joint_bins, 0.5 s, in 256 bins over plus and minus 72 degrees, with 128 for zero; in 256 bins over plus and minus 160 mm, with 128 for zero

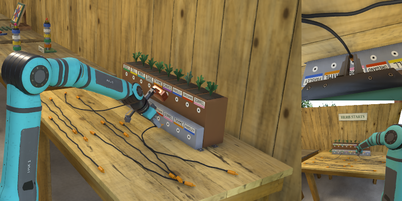R joints -28 2 112 -28 29 40, 728 296 873, 65 9 -75, -14 99 0, 12. Base. Camera -49 -1141 1547, 43 84 -32, 90 -44 5

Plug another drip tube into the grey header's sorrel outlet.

129 130 126 129 128 127 0 128 128 128
